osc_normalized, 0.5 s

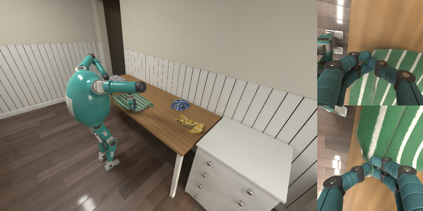R 297 -252 860, 13 -1 -99, 95 30 12, 0, tips 0 -6 144, 12 7 145, -12 7 146. L 308 244 861, 14 -1 -99, 98 12 14, 0, tips 0 4 143, 12 -8 146, -12 -3 143. Base. Camera -407 -1263 1666, 63 58 -52, 70 -72 5

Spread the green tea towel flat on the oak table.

[-0.059, 0.002, -0.158, -0.001, 0.026, 0.000, 1.00, 0.000, 0.000, 0.000, 0.000, 0.000, 0.000, 0.000, 0.000, 0.000, -0.064, 0.001, -0.150, 0.000, 0.032, -0.003, 1.00, 0.000, 0.000, 0.000, 0.000, 0.000, 0.000, 0.000, 0.000, 0.000, 0.000, 0.000, 0.000]
